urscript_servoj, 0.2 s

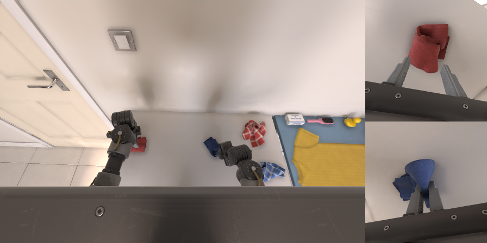R joints -12 0 -2 97 -13 -63 -94, 400 -205 796, 36 12 -93, -88 -30 -38, 12. L joints 7 1 -9 90 20 -96 89, 452 243 847, 0 0 -100, 98 17 0, 60. Torso joints 940. Base. Head 0 60. Camera 117 0 1619, 50 0 -87, 0 -100 0
servoj([-0.2065, 0.0016, -0.0380, 1.6854, -0.2243, -1.0945, -1.6418]) # right
rq_move(228) # right
servoj([0.1165, 0.0189, -0.1514, 1.5644, 0.3477, -1.6796, 1.5474]) # left
rq_move(116) # left
set_torso([0.940])
set_base([0.000, 0.000, 0.0000])
set_head([-0.0004, 1.0463])

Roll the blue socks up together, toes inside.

servoj([-0.1475, 0.0077, -0.0733, 1.6729, -0.2082, -1.2680, -1.6266]) # right
rq_move(240) # right
